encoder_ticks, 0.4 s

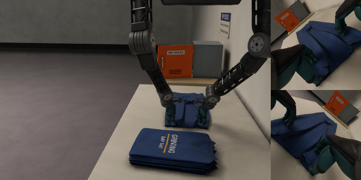R joints -22 7 -36 67 -65 -24 80, 211 -71 825, 0 0 -100, 99 17 0, 52, tips 15 13 124, 21 80 125, 4 81 125, -12 81 122. L joints -28 -2 -16 70 -59 -10 55, 212 101 825, 0 0 -100, -98 19 0, 51, tips 15 -14 124, 21 -80 125, 4 -80 125, -12 -81 121. Torso joints 721. Base. Camera -1251 89 1419, 95 14 -27, 14 -99 0
1800,2122,1638,2816,1303,1774,2960,52,15,13,124,21,80,125,4,81,125,-12,81,122,1725,2024,1869,2841,1371,1937,2672,51,15,-14,124,21,-80,125,4,-80,125,-12,-81,121,721,0,0,2048

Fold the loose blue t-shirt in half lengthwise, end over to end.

1803,2120,1639,2809,1296,1776,2967,52,15,13,124,21,80,125,4,80,125,-12,81,122,1727,2018,1876,2834,1363,1943,2674,51,15,-14,124,21,-80,125,4,-80,125,-12,-80,121,721,0,0,2048
